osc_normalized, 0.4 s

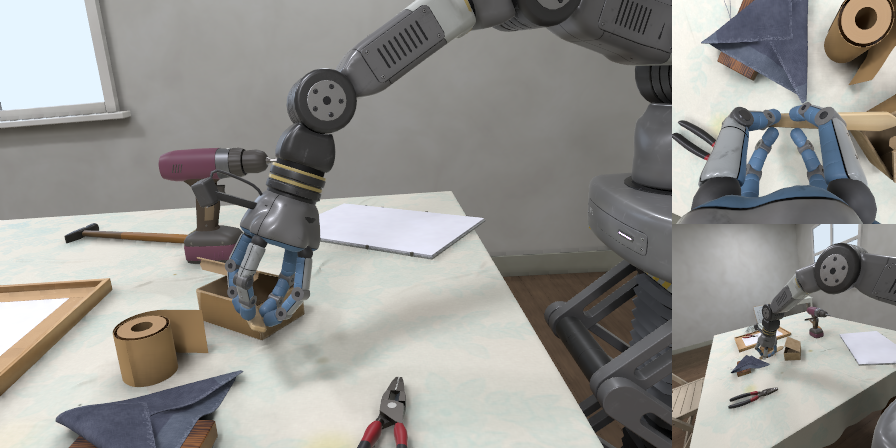R 578 239 95, 36 23 -90, -32 -88 -36, 21, tips 0 -14 122, 17 0 122, 0 20 122, -18 0 122. Camera 439 764 342, 9 -95 -29, -99 -6 -8

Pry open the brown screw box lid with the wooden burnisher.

[-0.069, -0.137, 0.053, 0.000, 0.000, 0.000, 0.90, 0.000, 0.000, 0.000, 0.000, 0.000, 0.000, 0.000, 0.000, 0.000, 0.000, 0.000, 0.000]
